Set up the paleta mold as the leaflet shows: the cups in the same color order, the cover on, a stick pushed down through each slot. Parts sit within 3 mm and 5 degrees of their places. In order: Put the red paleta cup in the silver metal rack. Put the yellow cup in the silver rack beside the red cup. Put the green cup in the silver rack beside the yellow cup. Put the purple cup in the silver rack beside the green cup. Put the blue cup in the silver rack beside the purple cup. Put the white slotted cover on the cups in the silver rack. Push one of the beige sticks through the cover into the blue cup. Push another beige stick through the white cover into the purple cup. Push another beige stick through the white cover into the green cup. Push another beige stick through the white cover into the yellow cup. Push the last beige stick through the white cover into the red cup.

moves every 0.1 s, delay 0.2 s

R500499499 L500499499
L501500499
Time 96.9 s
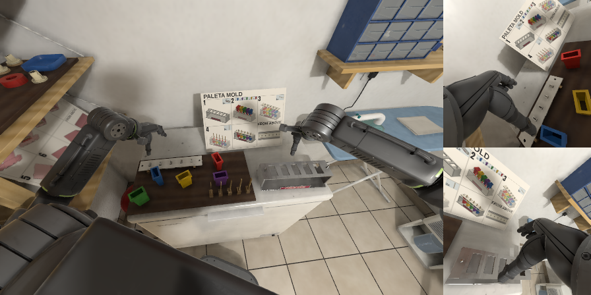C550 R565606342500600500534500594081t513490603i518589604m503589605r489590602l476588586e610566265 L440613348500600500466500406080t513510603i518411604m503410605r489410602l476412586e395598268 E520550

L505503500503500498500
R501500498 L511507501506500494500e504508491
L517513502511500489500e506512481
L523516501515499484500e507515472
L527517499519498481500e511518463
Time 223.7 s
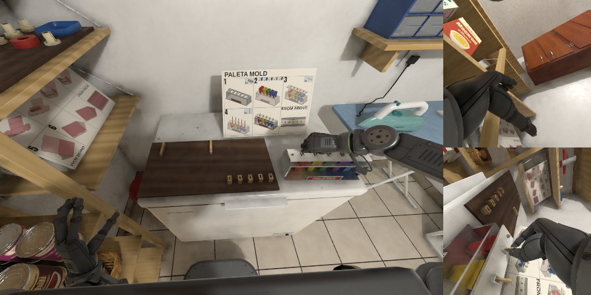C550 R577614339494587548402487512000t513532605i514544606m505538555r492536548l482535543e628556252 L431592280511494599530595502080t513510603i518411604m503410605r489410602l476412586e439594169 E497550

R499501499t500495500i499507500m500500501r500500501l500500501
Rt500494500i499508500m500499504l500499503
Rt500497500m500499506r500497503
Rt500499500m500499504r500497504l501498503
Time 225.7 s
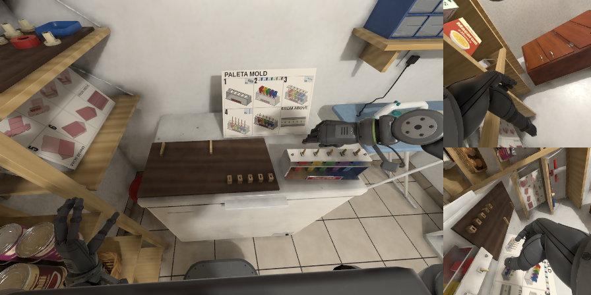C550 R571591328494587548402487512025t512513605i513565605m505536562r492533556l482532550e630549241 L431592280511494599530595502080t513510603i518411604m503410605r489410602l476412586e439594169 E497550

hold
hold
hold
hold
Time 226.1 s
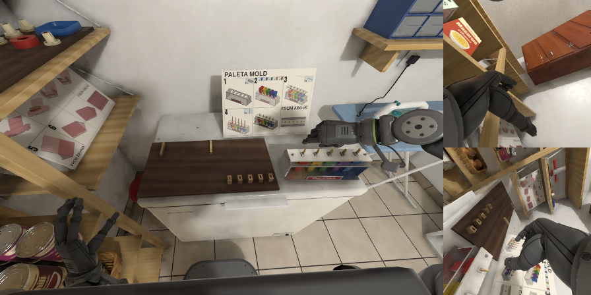C550 R571591328494587548402487512025t512513605i513565605m505536562r492533556l482532550e630549241 L431592280511494599530595502080t513510603i518411604m503410605r489410602l476412586e439594169 E497550

hold
hold
hold
hold
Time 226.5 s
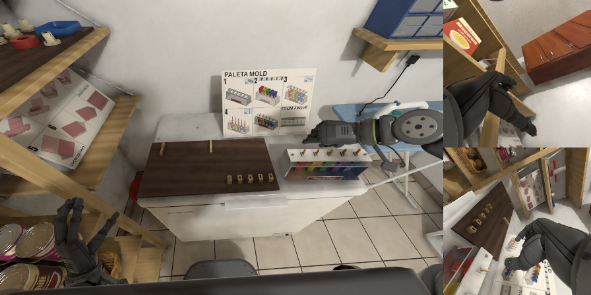C550 R571591328494587548402487512025t512513605i513565605m505536562r492533556l482532550e630549241 L431592280511494599530595502080t513510603i518411604m503410605r489410602l476412586e439594169 E497550

done
